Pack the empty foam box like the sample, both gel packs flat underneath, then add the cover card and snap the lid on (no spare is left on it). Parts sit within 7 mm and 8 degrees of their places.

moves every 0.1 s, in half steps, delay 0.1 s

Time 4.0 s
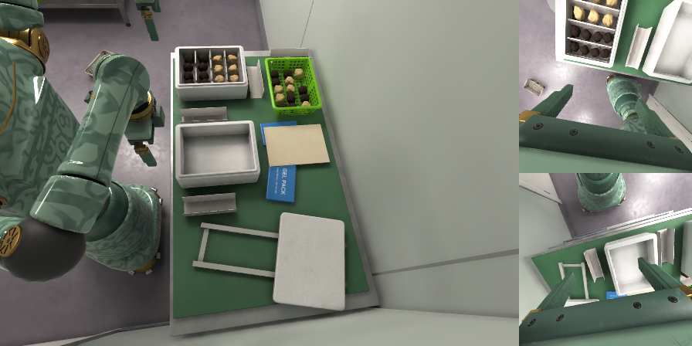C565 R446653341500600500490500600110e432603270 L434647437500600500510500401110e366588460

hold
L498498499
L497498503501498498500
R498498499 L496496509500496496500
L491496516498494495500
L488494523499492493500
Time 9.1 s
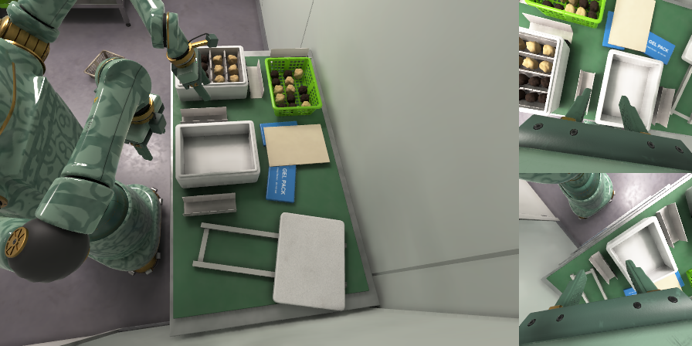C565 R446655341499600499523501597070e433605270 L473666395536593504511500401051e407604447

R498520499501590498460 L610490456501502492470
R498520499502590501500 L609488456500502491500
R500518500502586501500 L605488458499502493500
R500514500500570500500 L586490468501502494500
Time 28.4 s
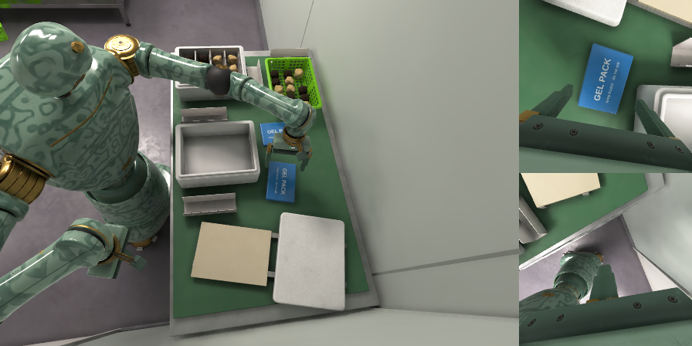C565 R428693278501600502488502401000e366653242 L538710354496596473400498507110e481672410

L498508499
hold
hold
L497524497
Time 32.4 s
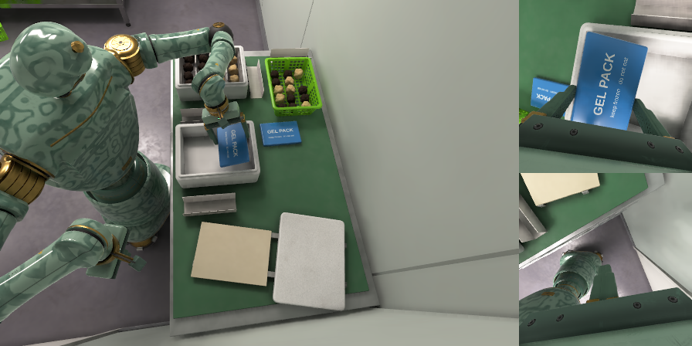C565 R428693278500600502488502401000e366653242 L492704376531592478405529488100e478671458

L499546502
L497534501
L497526501
L499520502
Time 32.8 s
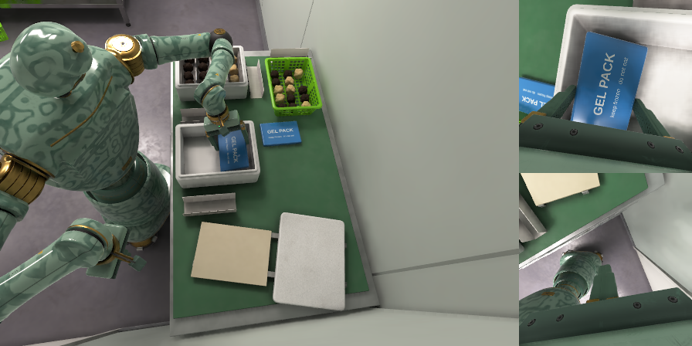C565 R428693278500600502488502401000e366653242 L492714376531592478405529488100e478678459

L500510500
hold
hold
hold
L499498502500498500510
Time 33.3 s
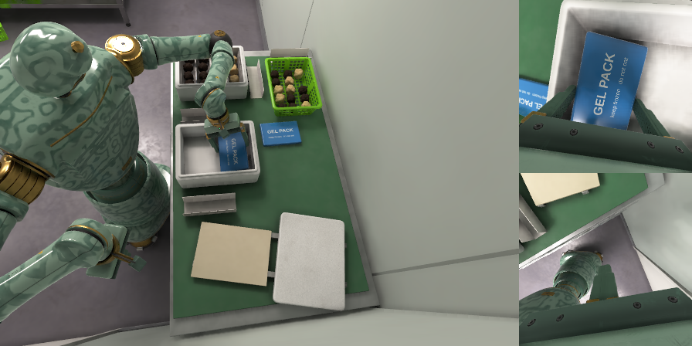C565 R428693278500600502488502401000e366653242 L493716375531592478405529488100e477680459

L499498502500498500503
L500486500500500500500
L499464502
L497446501
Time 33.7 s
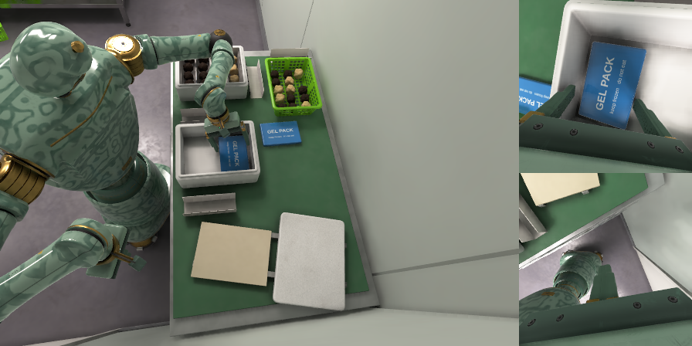C565 R428693278500600502488502401000e366653242 L493714376531593478405529488103e478679459

L497436501
L500436500
L500448500
L500466500
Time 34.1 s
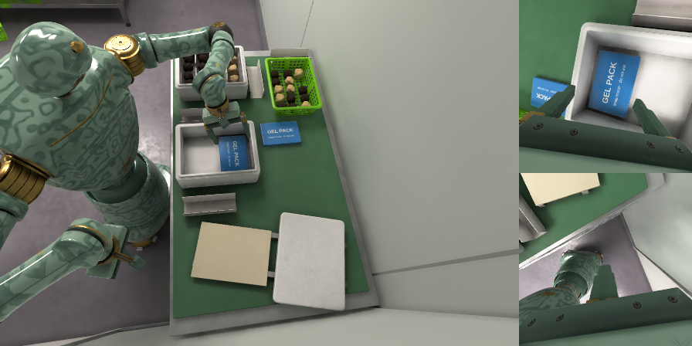C565 R428693278500600502488502401000e366653242 L493701376531592478405529488103e478671458

L498484499
hold
hold
L523494512501490503460
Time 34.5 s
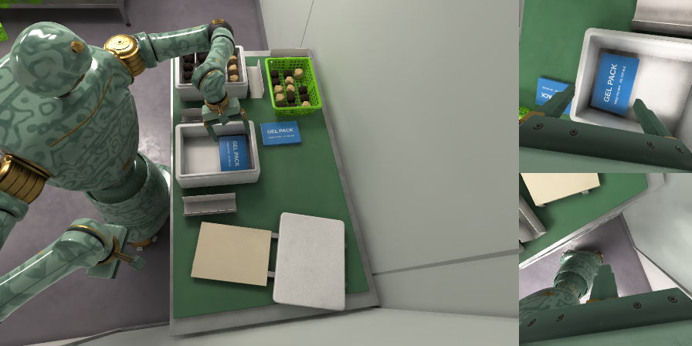C565 R428693278500600502488502401000e366653242 L493698376531593478405529488103e479668457

L544490524502476505460
L554492530502450512460
L557498534503426519460
L566500539504414521460
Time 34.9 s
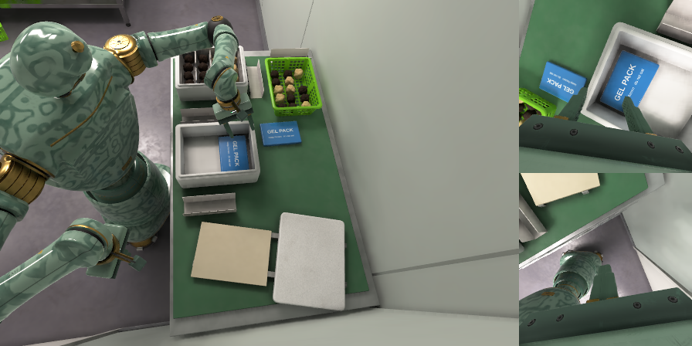C565 R428693278500600502488502401000e366653242 L502697381529595487410523463063e478665457

L577500544504412521460e506470472
L587500546500416520472e507484473
Re501494503 L591502546497420518500
L586514542492418518500
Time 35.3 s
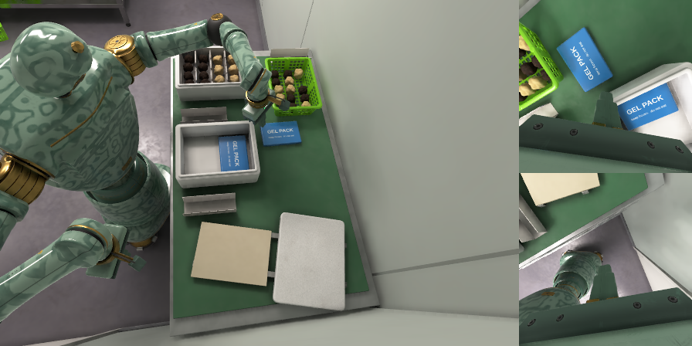C565 R428693278500600502488502401000e366653242 L520697390516599504448512415000e479659452

L577526538491418516500
L563558532493430512500
R500500500 L548582521492446509500
L526580511494464504500
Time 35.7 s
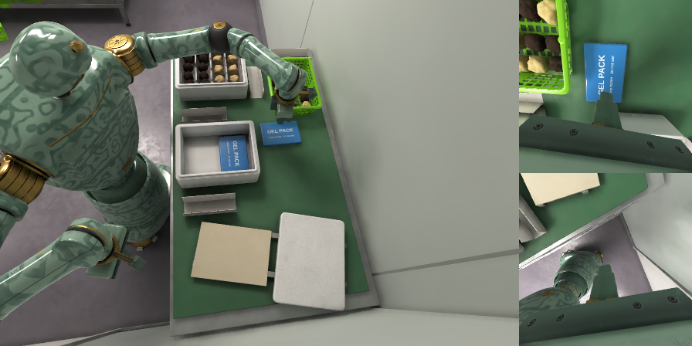C565 R428693278500600502488502401000e366652242 L535706397502600503501503400000e481660445

L508562506496478500500
L499532502498490499500
L498510499
hold
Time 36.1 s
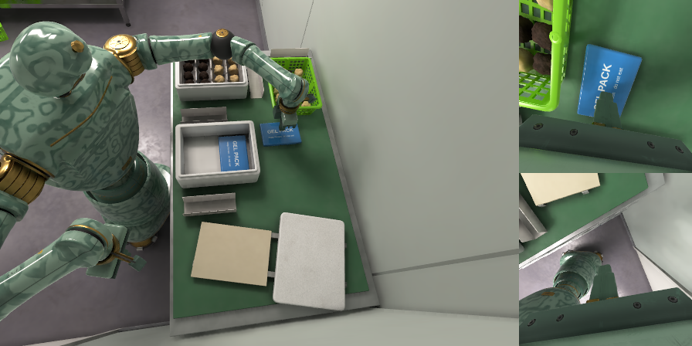C565 R428693278500600502488502401000e366652242 L538717399500600501516501401000e482667445

hold
L499514502
L501528503
L501528503
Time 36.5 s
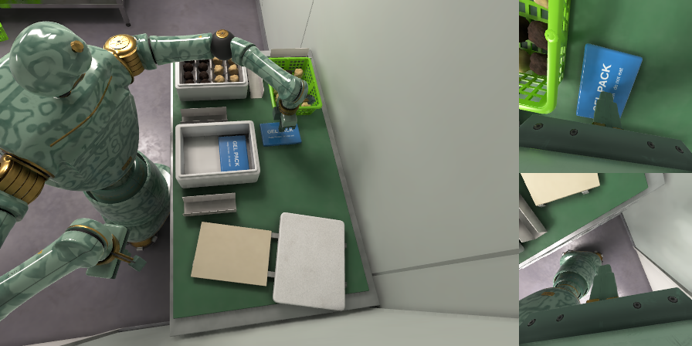C565 R428693278500600502488502401000e366652242 L538719399500600501515501401000e482667445

L500520500498500499500
hold
L500502500
hold
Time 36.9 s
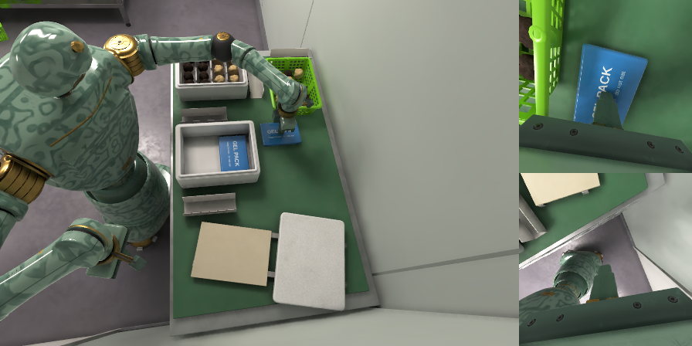C565 R428693278500600502488502401000e366652242 L538723399500600500515500401000e482670445

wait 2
L497500501
L496502500
L490504493
L481504488
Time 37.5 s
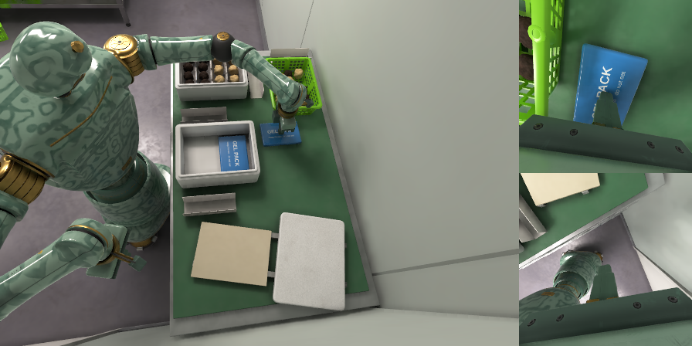C565 R428693278500600502488502401000e366652242 L538723398501600500515500401000e482670445

L479504484
L481504488
L488504493
hold
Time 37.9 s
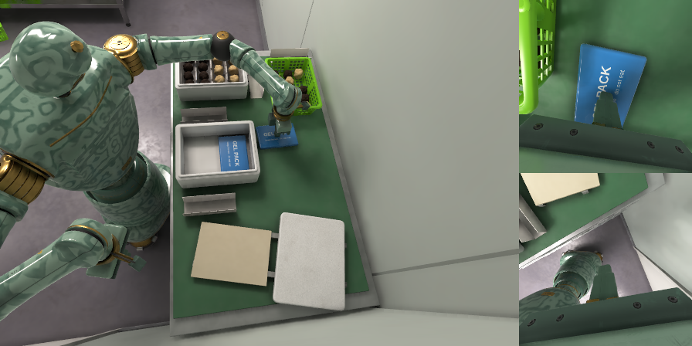C565 R428693278500600502488502401000e366652242 L534723395501600500515500401000e482670446

L498504499499500502500
hold
hold
L497472501501500494540
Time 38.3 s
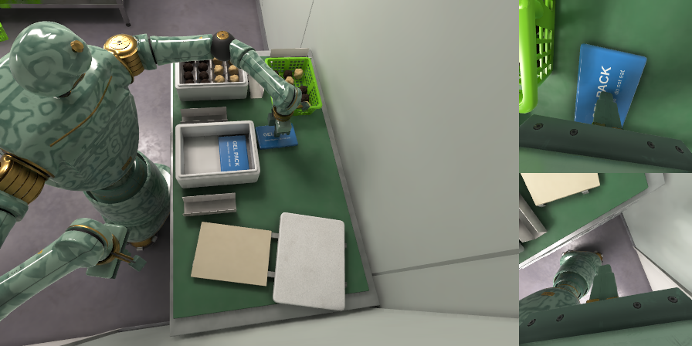C565 R428693278500600502488502401000e366652242 L534723395500600500515500401000e482670446

L497442501502498486540
L499444502506496470540
L500468500509494460540
L500486500505496469540
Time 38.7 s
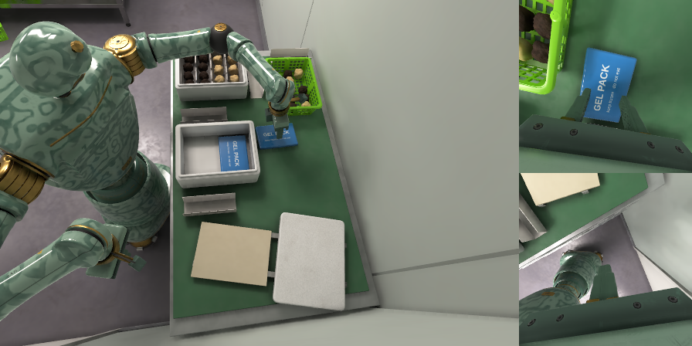C565 R428693278500600502488502401000e366652242 L534715395512599502516500401051e481665450

L500494500500498489530
hold
hold
L499528502
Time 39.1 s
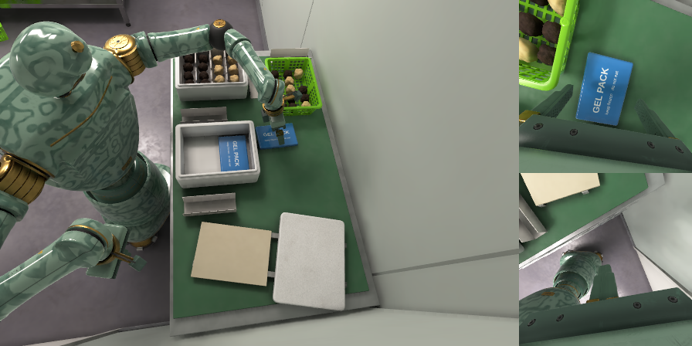C565 R428693278500600502488502401000e366652242 L534713395525597505518500402110e480665453

L499556502
L499560502
L500544500
L498524499
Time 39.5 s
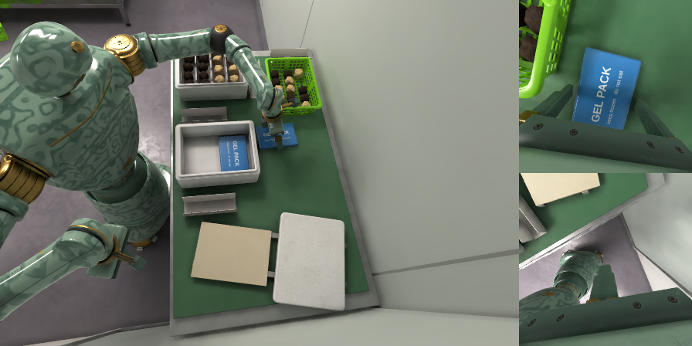C565 R428693278500600502488502401000e366652242 L534724395525597505518500402110e480669453

hold
hold
hold
L499498502501500498495
hold
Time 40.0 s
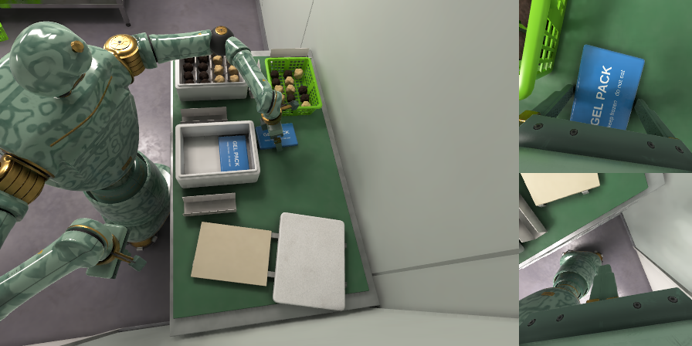C565 R428693278500600502488502401000e366652242 L534726395525597505518500402110e480671453

L499498502500500500495
hold
L500500500500500500495
hold
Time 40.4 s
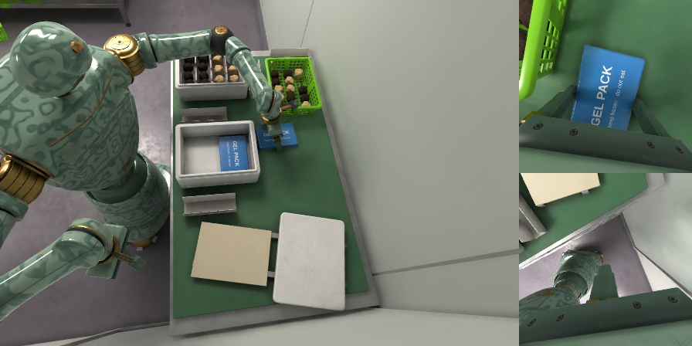C565 R428693278500600502488502401000e366652242 L534726395525597505518500402100e480671453

L498484499
L500456500500504500500
L498424499498510499500
L495400496496518500500
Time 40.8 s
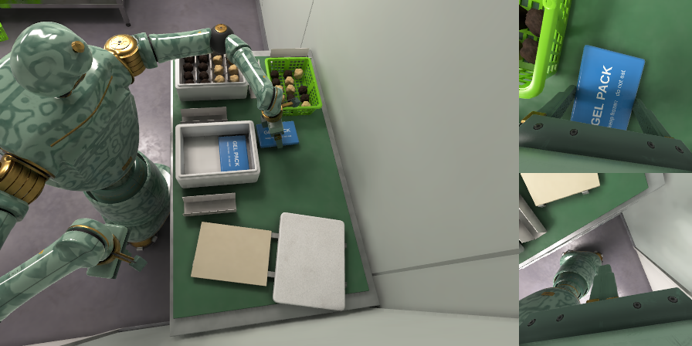C565 R428693278500600502488502401000e366652242 L534720395525597504516500401100e480669453

L482392490494528499500
L462400481494538499500
L437422470493548501500
L413450460490560502500
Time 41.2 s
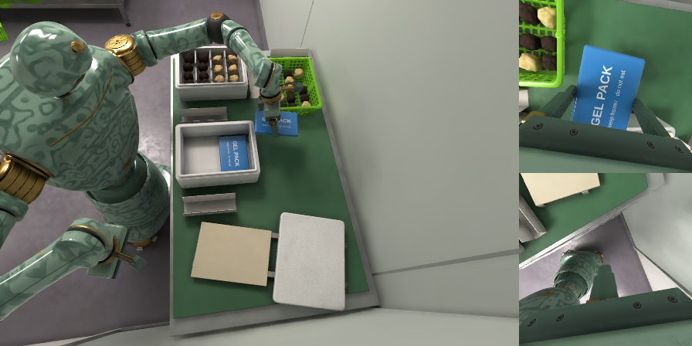C565 R428693278500600502488502401000e366652242 L528698392525597493492495400100e478661456

L395474455488564503500
L389490454489562504500
L389498454491562507500
L387500453492566509500
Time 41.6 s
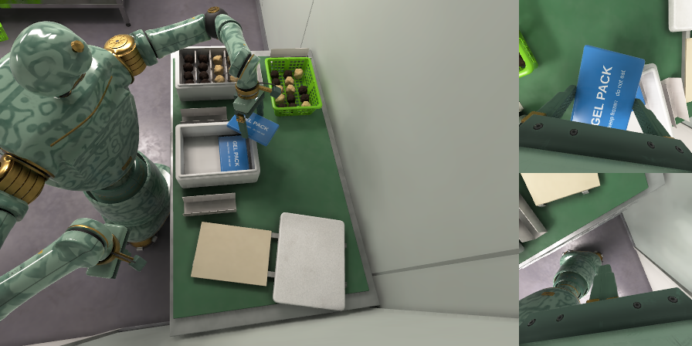C565 R428693278500600502488502401000e366652242 L506693383516596476449488415100e476661462

L385500454491572511500
L382500455490576513500
L389502459492576514500
L402506464493576512500
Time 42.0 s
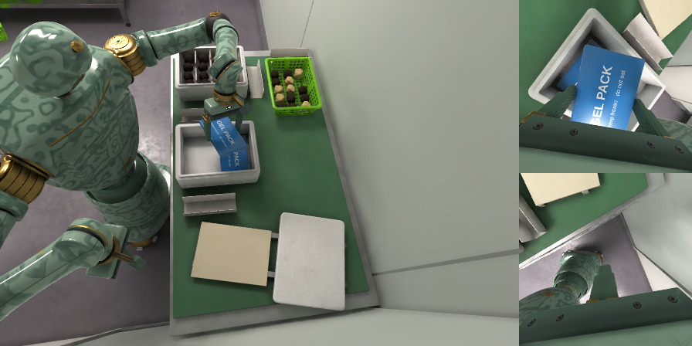C565 R428693278500600502488502401000e366652242 L485694374496595468417479448100e477664460

L420512469493560510500
L439520476497532507500
L461516483498512504500
L482508492
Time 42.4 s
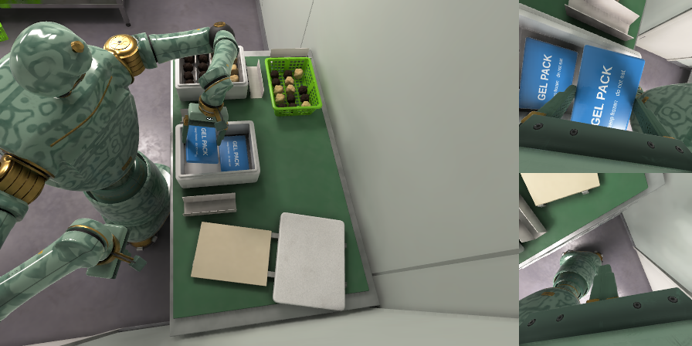C565 R428693278500600502488502401000e366652242 L467697367476592471405471488100e480667453

hold
hold
L499498502
L499512502
L500536504
